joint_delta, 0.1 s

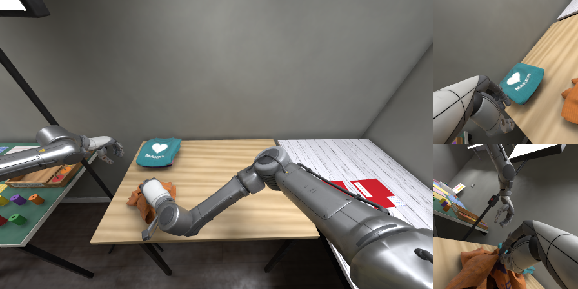R joints 72 8 -109 96 -22 -68 115, 507 266 114, 48 40 -78, 60 50 62, 0, tips 18 49 132, 25 62 136, 6 60 135, -12 56 132. L joints 46 83 -62 104 69 -32 20, 662 451 163, 9 0 -100, -92 38 -8, 28, tips 15 -29 135, 25 -73 136, 7 -73 136, -12 -73 131. Torso joints 748. Base. Camera 141 1 676, 76 -2 -65, -3 -100 0

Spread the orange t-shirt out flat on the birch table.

R527527515555533485480500t502520491i497483493m500493497r500500500 L500500500500500500500501t500500500i500500500m500500500r500501500 B500500500
